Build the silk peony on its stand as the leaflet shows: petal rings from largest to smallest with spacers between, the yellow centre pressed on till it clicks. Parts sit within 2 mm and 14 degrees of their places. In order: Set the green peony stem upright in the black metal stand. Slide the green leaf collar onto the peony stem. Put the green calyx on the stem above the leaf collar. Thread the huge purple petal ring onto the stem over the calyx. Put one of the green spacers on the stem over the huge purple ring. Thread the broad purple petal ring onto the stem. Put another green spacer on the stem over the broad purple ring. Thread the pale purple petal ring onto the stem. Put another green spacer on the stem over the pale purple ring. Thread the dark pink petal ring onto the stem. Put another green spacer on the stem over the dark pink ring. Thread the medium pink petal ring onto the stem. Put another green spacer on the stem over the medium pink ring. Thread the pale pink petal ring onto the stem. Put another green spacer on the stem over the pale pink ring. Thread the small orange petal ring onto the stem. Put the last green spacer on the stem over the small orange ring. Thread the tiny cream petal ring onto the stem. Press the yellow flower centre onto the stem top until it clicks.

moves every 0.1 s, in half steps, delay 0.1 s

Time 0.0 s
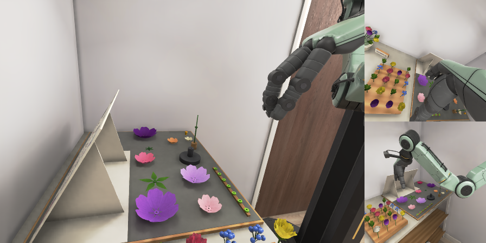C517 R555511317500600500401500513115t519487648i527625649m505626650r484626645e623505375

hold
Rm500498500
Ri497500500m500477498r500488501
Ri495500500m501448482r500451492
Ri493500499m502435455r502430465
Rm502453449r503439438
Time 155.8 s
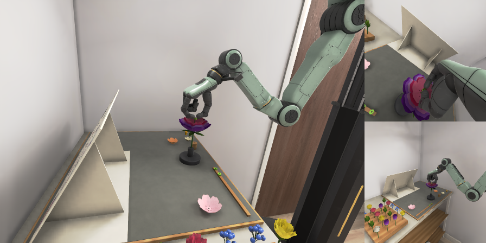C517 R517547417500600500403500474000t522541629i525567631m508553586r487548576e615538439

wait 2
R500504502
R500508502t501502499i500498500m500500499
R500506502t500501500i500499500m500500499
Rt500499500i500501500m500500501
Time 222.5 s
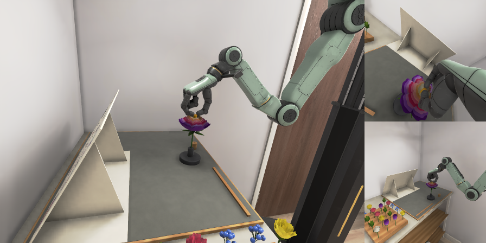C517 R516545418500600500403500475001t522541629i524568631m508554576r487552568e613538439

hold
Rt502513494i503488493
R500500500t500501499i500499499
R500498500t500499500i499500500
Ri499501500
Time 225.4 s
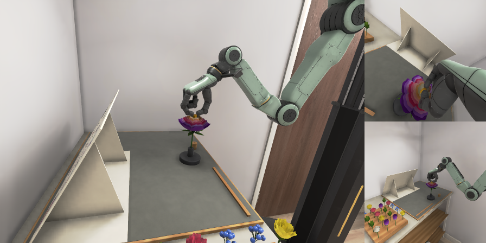C517 R516544418500600500403500475001t522540629i524569631m508553583r487550574e613538439

Rt500497500i499505500m500500502r500499502
Rt500498500m500500503r500499504
Rt500500499r500499505
R500498500i500501499m500500503
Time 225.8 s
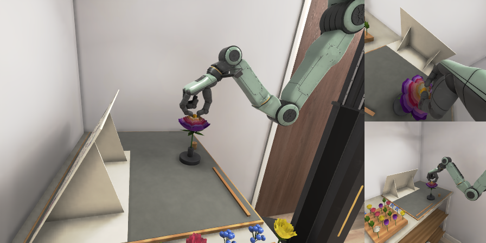C517 R516544418500600500403500475006t522538629i524573631m508553586r487549576e613538439

R500494500t500501500r500500502
R500488500m500500502
R500480500m500500502r500500501
R498474501
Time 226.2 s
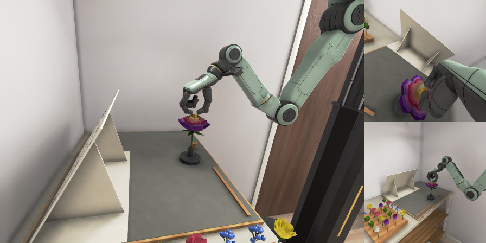C517 R516543418500600500403500475006t522539629i524574630m508553588r487549579e612537439

R496470507
R497470514
R498482510
hold
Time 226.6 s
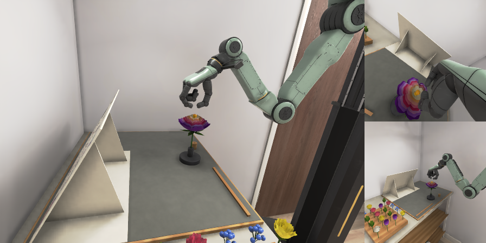C517 R515537420500600500403500475005t522539629i524574630m508553589r487549580e608536439

hold
hold
R521496505t500496500i499504500
R545492511t500492501i499507500
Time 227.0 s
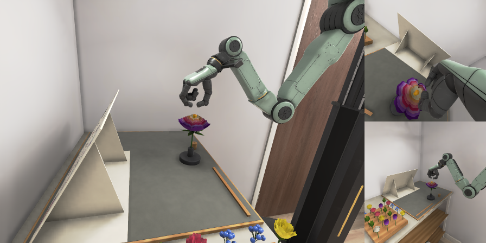C517 R516536420500600500403500474006t522539629i524574630m508553589r487549580e607536439

R568488515t500490501i499510500
R584486519t500491500i499509500
R590486520
R584486519
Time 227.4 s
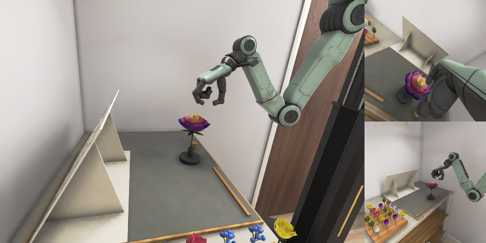C517 R531533424499600500403499475022t522528629i522585631m508553589r487549580e616539441

R566490515
R547494510
R524496504
hold
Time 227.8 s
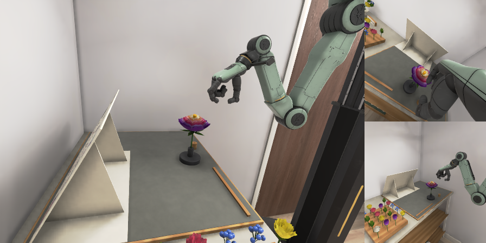C517 R544531427499600500403499475024t522527629i522586631m508553589r487549580e625542442

hold
hold
hold
hold
